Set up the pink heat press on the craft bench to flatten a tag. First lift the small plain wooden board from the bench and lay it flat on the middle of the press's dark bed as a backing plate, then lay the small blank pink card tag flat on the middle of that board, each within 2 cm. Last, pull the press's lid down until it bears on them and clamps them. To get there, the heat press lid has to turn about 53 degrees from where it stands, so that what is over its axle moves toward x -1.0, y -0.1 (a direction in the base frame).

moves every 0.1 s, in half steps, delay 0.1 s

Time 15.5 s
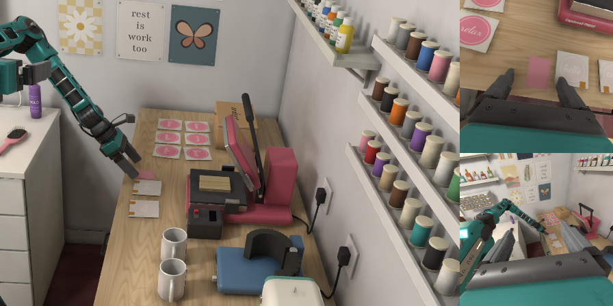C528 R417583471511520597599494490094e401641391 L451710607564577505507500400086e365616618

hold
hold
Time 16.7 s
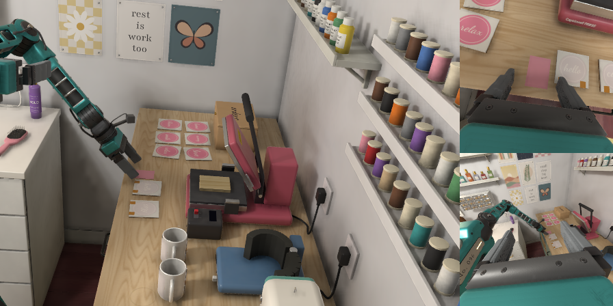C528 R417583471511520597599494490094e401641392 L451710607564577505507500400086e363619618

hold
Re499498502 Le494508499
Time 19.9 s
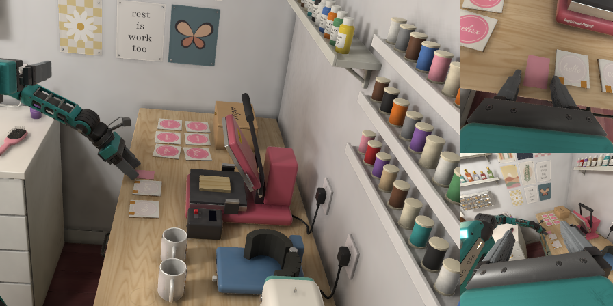C528 R417583471511520597599494490094e402641392 L451712606569572505507500400060e344647611

hold
hold
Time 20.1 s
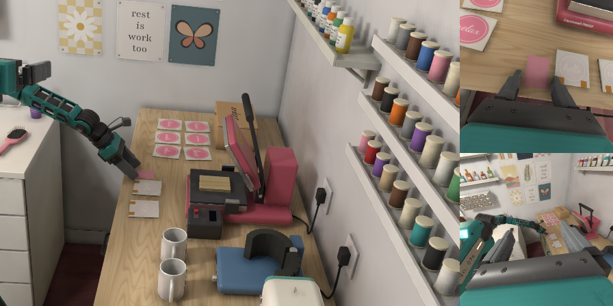C528 R417583471511520597599494490094e402641392 L451712606569572505507500400060e344647611

L502502501501502498488
hold
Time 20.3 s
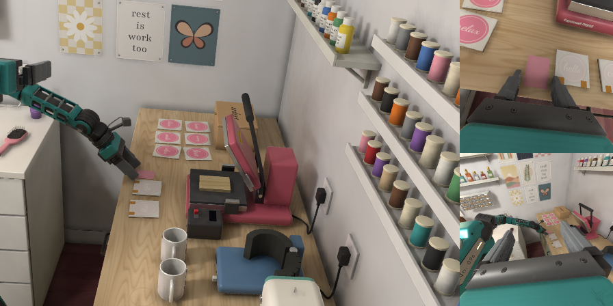C528 R417583471511520597599494490094e402641392 L451712606569572505507500400060e344647611

L500502500500500500500
hold
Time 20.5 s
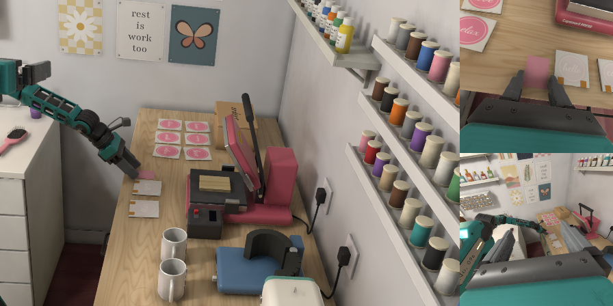C528 R417583471511520597599494490094e402641392 L451712606570572504506500400050e344647611

hold
hold
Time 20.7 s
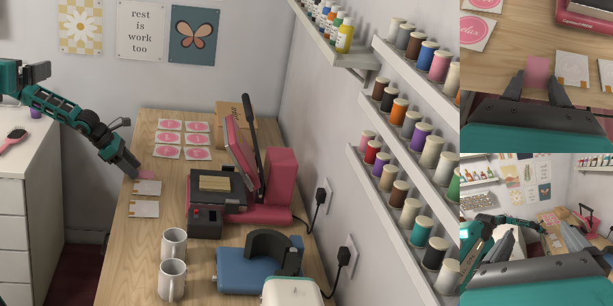C528 R417583471511520597599494490094e402641392 L451712606569572504506500400050e344647611

hold
L500490500
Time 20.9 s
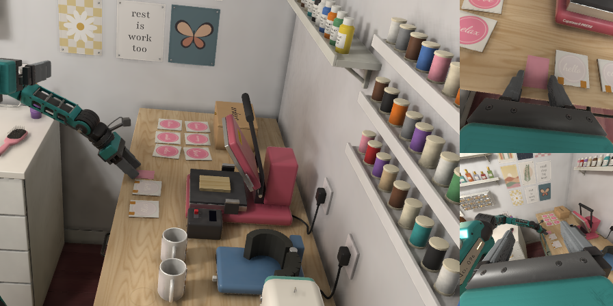C528 R417583471511520597599494490094e402641392 L451712606569572504506500400050e344647611

L500476500
L508450497
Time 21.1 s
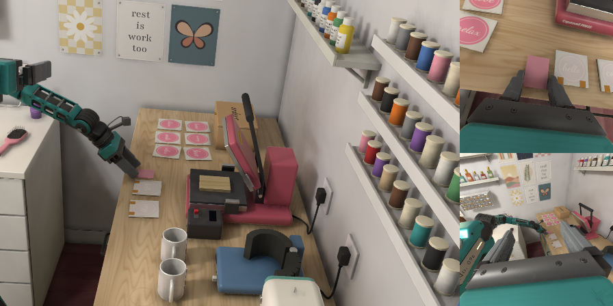C528 R417583471511520597599494490094e402641392 L451711606569572504506500400050e344646611

L516432489
L540434474
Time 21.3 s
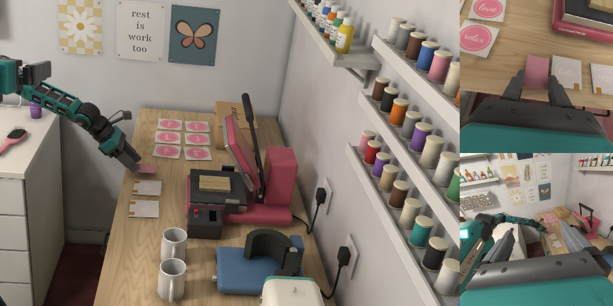C528 R417583471511520597599494490094e402641392 L452705606569572504506500400050e344644612

L563450460
L577466453
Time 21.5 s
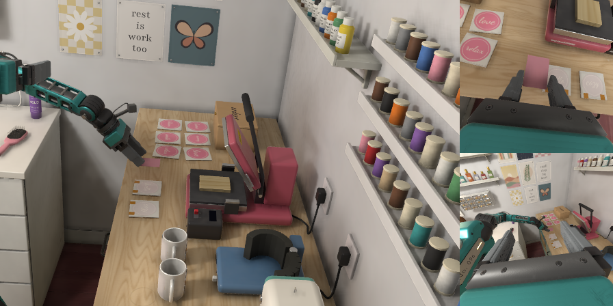C528 R417583471511520597599494490094e402641392 L457698602569572504506500400050e347642613

L579478450
L582480447
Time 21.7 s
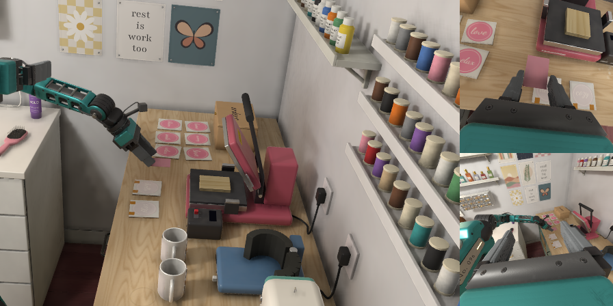C528 R417583471511520597599494490094e402641392 L466695597569572504506500400050e354646611

L585480446
L586480444
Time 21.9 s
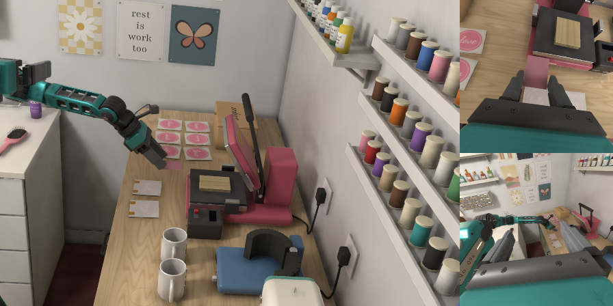C528 R417583471511520597599494490094e402641392 L475693591569572504506500400050e363651607

L585480446
L587486451
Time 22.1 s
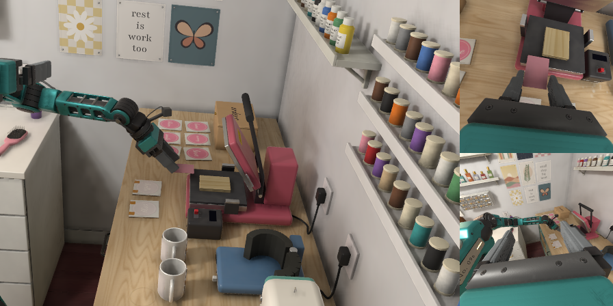C528 R417583471511520597599494490094e402641392 L485691584569572504506500400050e373656601

L587494457
L576506472
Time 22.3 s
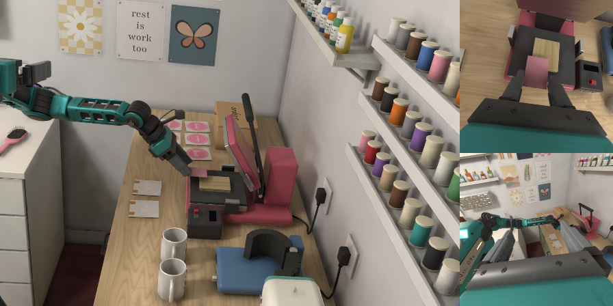C528 R417583471511520597599494490094e402641392 L494690579569572504506500400050e383658594

L562514488
L543516497
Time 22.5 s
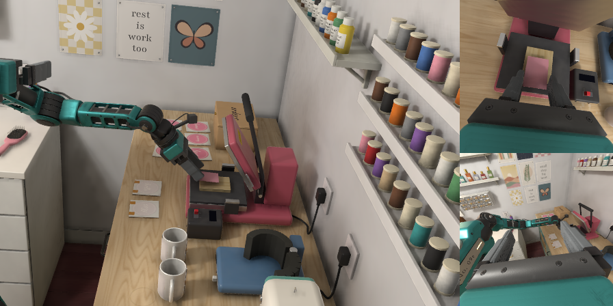C528 R417583471511520597599494490094e402641392 L502691576569572504506500400050e391658588

L528514501
L514508502
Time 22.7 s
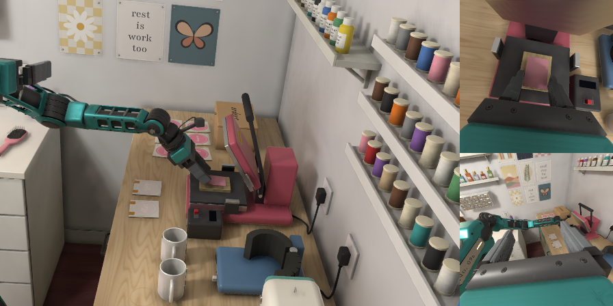C528 R417583471511520597599494490094e402641392 L507692576569572504506500400050e395657584

hold
hold
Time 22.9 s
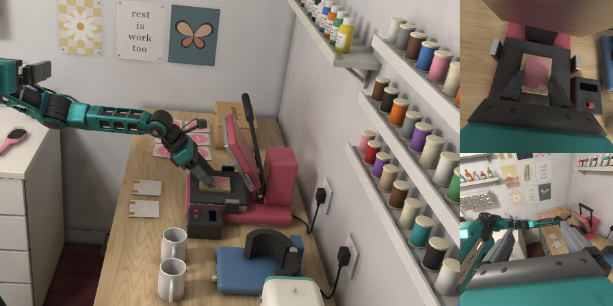C528 R417583471511520597599494490094e402641392 L508693576569572504506500400050e397657583

hold
hold
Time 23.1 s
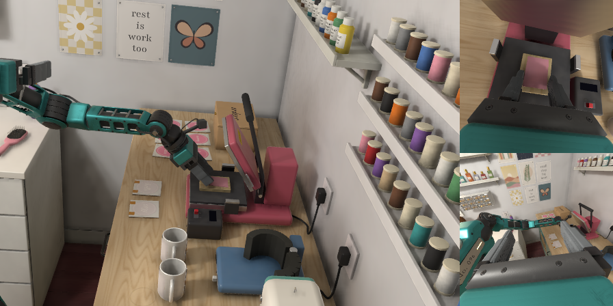C528 R417583471511520597599494490094e402641392 L508693576569572504506500400050e397657583

hold
L501500503
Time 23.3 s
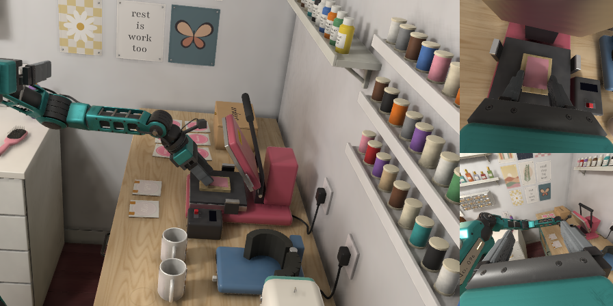C528 R417583471511520597599494490094e402641392 L508693576569572504506500400050e397657583

hold
L501500503
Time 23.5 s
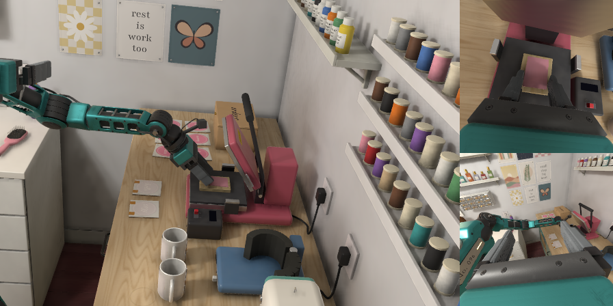C528 R417583471511520597599494490094e402641392 L508693576569572504506500400050e397657583

hold
hold
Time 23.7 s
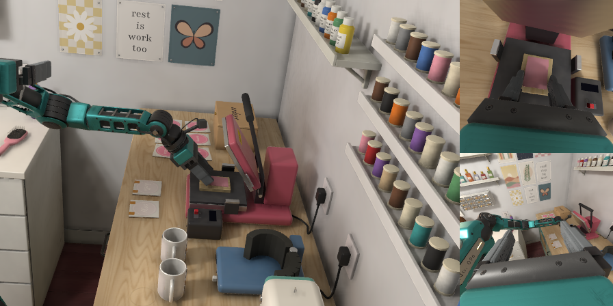C528 R417583471511520597599494490094e402641392 L508693577569572504506500400050e397657583

hold
L498502499
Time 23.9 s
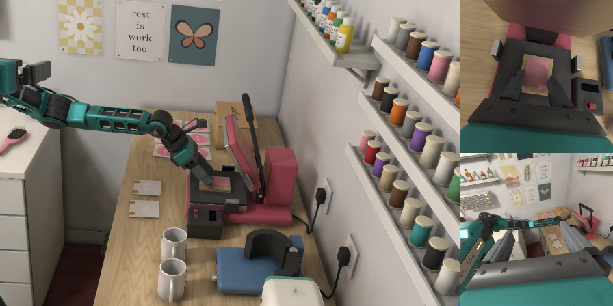C528 R417583471511520597599494490094e402641392 L508693577569572504506500400050e397657583

L498506499
L500508500500502500500
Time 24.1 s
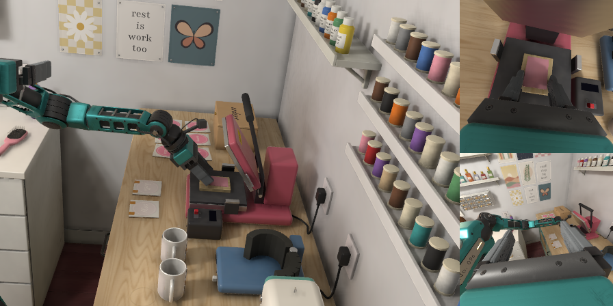C528 R417583471511520597599494490094e402641392 L508693577569572504506500400050e397657583

L501508498
L500508500
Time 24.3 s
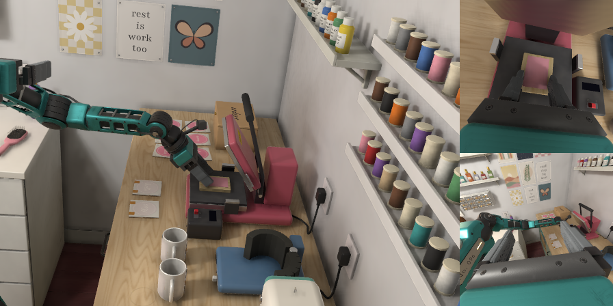C528 R417583471511520597599494490094e402641392 L508694577569572504505500400050e397657583

L500508500
L500512500
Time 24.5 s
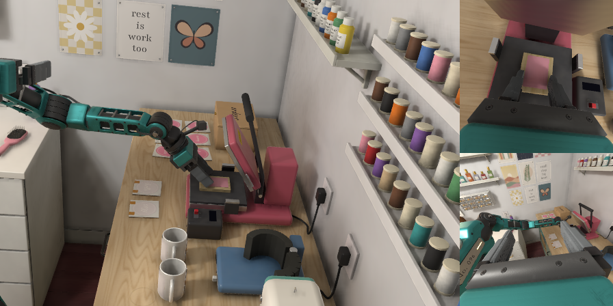C528 R417583471511519597599494490094e402641392 L508695577570572504505500400050e397657583

L500516500
L500502500
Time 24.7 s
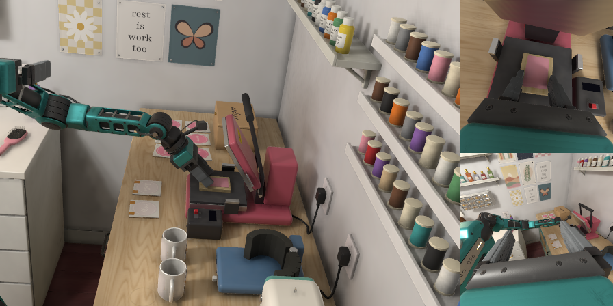C528 R417583471511519597599494490094e402641392 L508695576570571504505500400050e397657583

hold
hold
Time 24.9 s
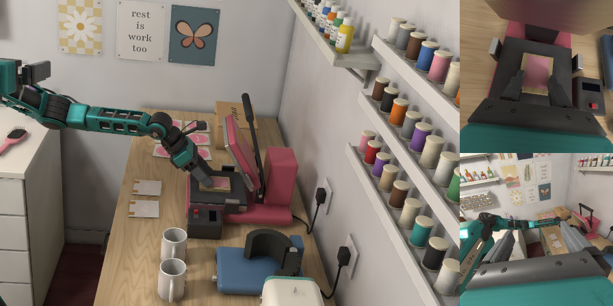C528 R417583471511520597599494490094e402641392 L508695576570572504505500400050e397657583

hold
hold
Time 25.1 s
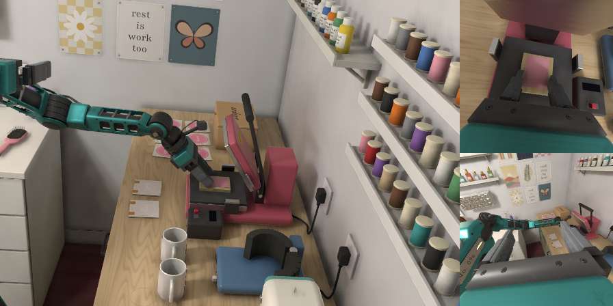C528 R417583471511520597599494490094e402641392 L508695577570572504505500400050e397657583

hold
L498502499500500500516
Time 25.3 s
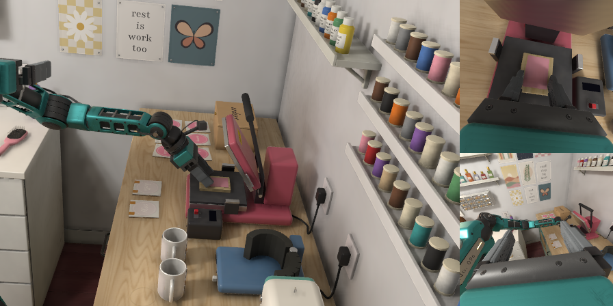C528 R417583471511520597599494490094e402641392 L508695577570572504505500400050e397657583

hold
L499500502
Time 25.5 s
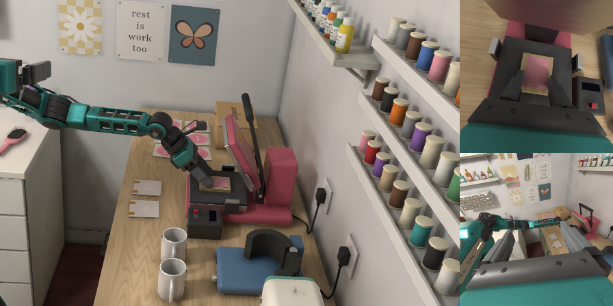C528 R417583471511520597599494490094e402641392 L508695576570572504505500400055e397657583

hold
hold
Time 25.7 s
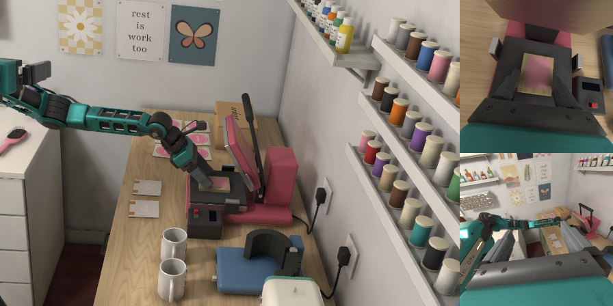C528 R417583471511520597599494490094e402641392 L508695576570572504505500400066e397657583

hold
L496498500
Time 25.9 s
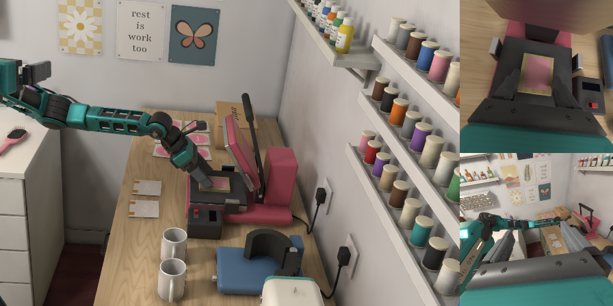C528 R417583471511520597599494490094e402641392 L508695577570572504505500400066e397657583

L487492499
L472480499496496500500
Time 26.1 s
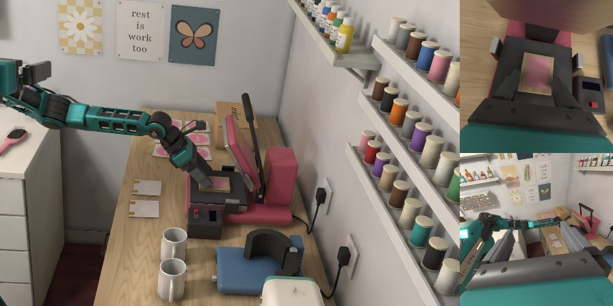C528 R417583471511520597599494490094e402641392 L507694577569572504505500400066e396657583

L453468497487490499500
L443458497477482497500
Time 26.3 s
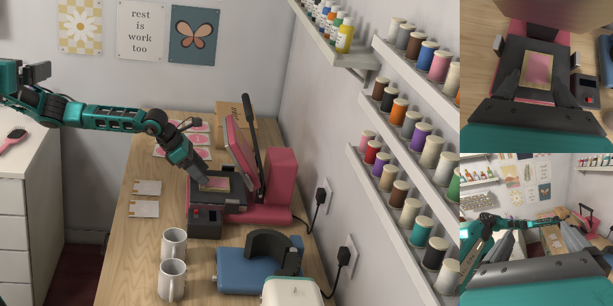C528 R417583471511520597599494490094e402641392 L503691576569572503508497400066e394658585

L443452495469474495500
L454448495466468494500
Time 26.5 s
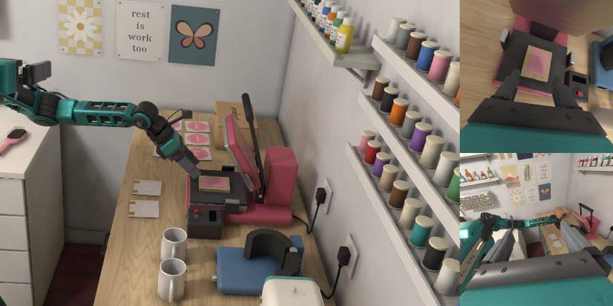C528 R417583471511520597599494490094e402641392 L497686576570571502515487402066e388659589

L469442497463466495500
L487438499461466494500
